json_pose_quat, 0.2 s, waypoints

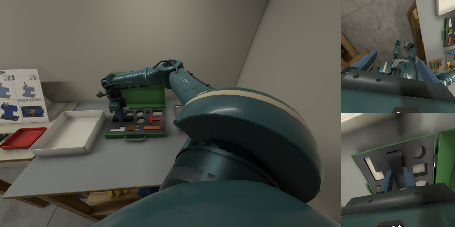R 560 -380 57, 1 0 -100, 52 -85 0, 29. L 310 169 563, 0 0 -100, 0 -100 0, 110. Base. Head -60 41. Camera 71 -73 519, 38 -66 -65, -87 -50 0
{"right": {"position": [0.560, -0.380, 0.057], "rotation": [0.000, -0.963, -0.271, -0.003], "gripper": 0.029}, "left": {"position": [0.310, 0.169, 0.563], "rotation": [0.001, 1.000, 0.001, 0.000], "gripper": 0.110}, "base": [0.000, 0.000, 0.000], "head": [-1.051, 0.710]}

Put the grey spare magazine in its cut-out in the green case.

{"right": {"position": [0.560, -0.380, 0.048], "rotation": [0.000, -0.961, -0.277, -0.005], "gripper": 0.019}, "left": {"position": [0.309, 0.169, 0.563]}}
